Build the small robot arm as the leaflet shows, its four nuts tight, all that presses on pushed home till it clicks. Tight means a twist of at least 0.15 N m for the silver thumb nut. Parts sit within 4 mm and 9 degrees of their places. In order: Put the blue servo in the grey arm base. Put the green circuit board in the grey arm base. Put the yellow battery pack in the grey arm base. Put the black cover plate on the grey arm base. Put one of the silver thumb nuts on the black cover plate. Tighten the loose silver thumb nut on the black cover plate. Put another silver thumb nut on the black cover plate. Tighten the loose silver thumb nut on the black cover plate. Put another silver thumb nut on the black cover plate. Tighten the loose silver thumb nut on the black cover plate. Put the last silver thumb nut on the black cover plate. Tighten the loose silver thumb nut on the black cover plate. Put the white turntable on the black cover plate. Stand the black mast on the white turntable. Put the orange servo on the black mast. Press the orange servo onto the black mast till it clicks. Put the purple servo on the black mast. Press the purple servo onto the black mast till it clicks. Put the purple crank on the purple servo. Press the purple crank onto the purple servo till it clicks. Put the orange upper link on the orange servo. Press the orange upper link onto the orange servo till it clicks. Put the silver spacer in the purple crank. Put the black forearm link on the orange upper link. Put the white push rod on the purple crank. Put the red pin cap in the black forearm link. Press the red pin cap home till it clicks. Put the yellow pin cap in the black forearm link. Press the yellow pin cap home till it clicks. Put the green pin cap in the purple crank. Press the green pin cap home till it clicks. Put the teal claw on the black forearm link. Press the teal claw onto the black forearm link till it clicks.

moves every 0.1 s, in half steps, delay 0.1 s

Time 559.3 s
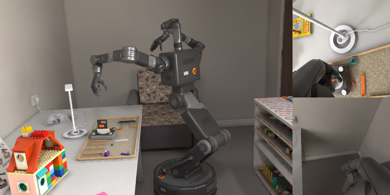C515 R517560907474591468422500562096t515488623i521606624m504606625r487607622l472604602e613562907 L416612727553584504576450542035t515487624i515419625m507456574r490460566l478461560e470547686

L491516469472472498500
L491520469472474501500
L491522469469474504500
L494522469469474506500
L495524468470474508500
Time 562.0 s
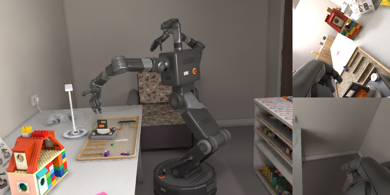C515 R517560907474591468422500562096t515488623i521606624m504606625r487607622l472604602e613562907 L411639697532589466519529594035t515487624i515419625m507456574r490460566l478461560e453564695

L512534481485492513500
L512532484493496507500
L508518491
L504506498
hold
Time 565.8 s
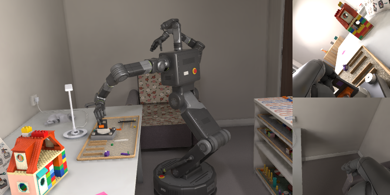C515 R517560907474591468422500562096t515488623i521606624m504606625r487607622l472604602e613562907 L414655689524586455510544589007t514466623i515434624m507456571r490460563l479460556e452575696

Lt508466479i508541476m500500497r500500497l500500498
Lm500500497r500500497l500500498
Lm500500497l500500498
Li508542475m500500497r500499497l500499498
Lm500500497l500499498
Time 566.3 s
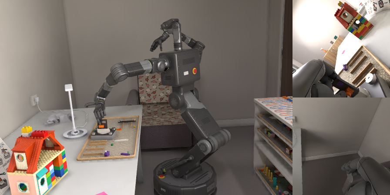C515 R517560907474591468422500562096t515488623i521606624m504606625r487607622l472604602e613562907 L414655689524586455510544589000t513456620i516435624m507456566r491460559l479460553e452574696

hold
Lm500499498r499499499l500499499
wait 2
Lt508472483i507538480m500500501
Lt505493496i503519493m500501505r500501502l500501501
Lt503521504i500494501m499499507r500501507l500501504
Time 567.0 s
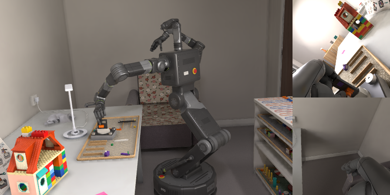C515 R517560907474591468422500562096t515488623i521606624m504606625r487607622l472604602e613562907 L414655689524586456509544590000t513456620i516435624m507455563r490458556l478458551e452574696

Lt502531504i499484501m499501509r500501505l501502505
Lt503535504i498481501m500501507l500501504
Lt503537503i499488500r500500502
Lt504539503i500497500l500500502
Lt504541502i500501500r500500502
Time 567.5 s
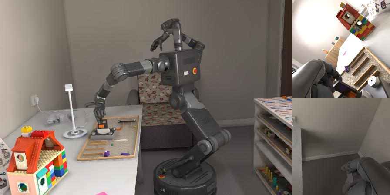C515 R517560907474591468422500562096t515488623i521606624m504606625r487607622l472604602e613562907 L414654688524585454509545589015t514467620i515418625m506456574r490459562l478460556e452574696

Lt505541501r500500502l501500502
Lt504527499r500500502
L500500500t499491501
Lt497481502l500501501
Lt498483501
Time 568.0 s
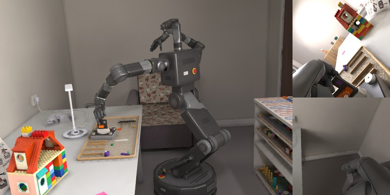C515 R516560907474591468422500562096t515488623i521606624m504606625r487607622l472604602e613562907 L414655689524586454510545589047t517500624i515419625m507456574r490459565l479460559e452575696

hold
hold
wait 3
Rm500499500
Ri498500500m500485500r500492501l500499501
Ri496500500m500453485r500462496l502480507
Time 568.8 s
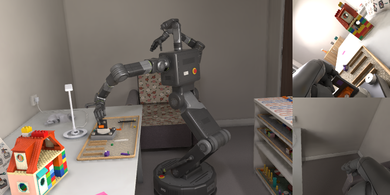C515 R517560907474591468422500562096t515488623i521606624m504606625r487607622l472604602e613562907 L414655689524586454510545589035t516488624i515419625m507456574r490459566l478461560e452575696

Ri495500500m501446465r502438471l505448498
Rm502460454r502448450l507438471
Ri498500500m502484466r503476452l505461452
Rl502488464
Rm501499495l500501484
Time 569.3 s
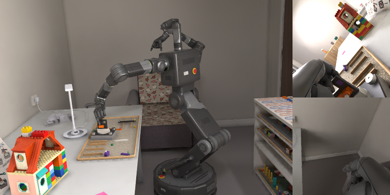C515 R517560907474591468422500562072t515488623i516605624m506544577r490540571l479538569e613562907 L414655689524586454510545589035t516488624i515419625m507456574r490459566l478461560e452575696

Rr500500498
Rl500501497 L508492500501502501500
L521482495502502504500
L538470489503506508500
L553458487505510513500
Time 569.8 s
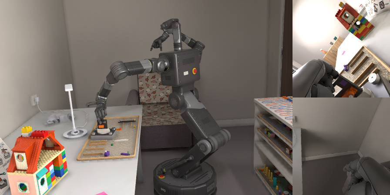C515 R516560907474591468422500562072t515488623i515606624m507544575r490540567l478539560e613562907 L417653688522586455510544589035t516488624i515419625m507456574r490459566l478461560e452571696

L568446490503512514500
L578440497500512511500
L574442498500510506500
L562450493501506501500
L541464492503504500500
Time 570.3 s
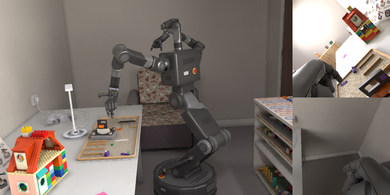C515 R517560907474591468422500562072t515488623i515606624m507544575r490540566l478539560e613562907 L434641686509589455516544589035t515488624i515419625m507456574r490459566l478461560e458545697

L520482497
hold
hold
hold
hold
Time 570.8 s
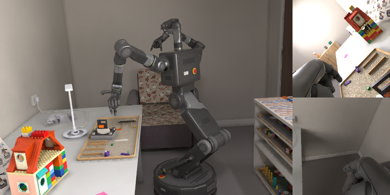C515 R517560907474591468422500562072t515488623i515606624m507544575r490540566l478539560e613562907 L437638685508589456517542589035t515488624i515419625m507456574r490459566l478461560e461538698

hold
B500501501
B500505504
B500510510
B499516515
B499522520
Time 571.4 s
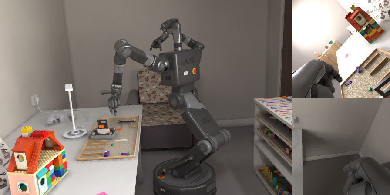C515 R514561906474591467421500561072t515488623i515606624m507544575r490540566l478540560e610562906 L438637682509589456515543589035t515488624i515419625m507456574r490459566l478461560e461538696

B499528525
B498532531
B498537535
B497541539
B497546543
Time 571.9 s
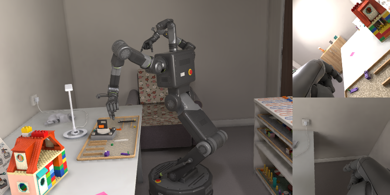C515 R492561889478591465415500553072t515488623i515606624m507544575r490540566l478539560e588562900 L438637659513589457506543590035t515488624i515419625m507456574r490459566l478461560e460538675

B497550547
B496554551
B495557554
B495560557
B495562559
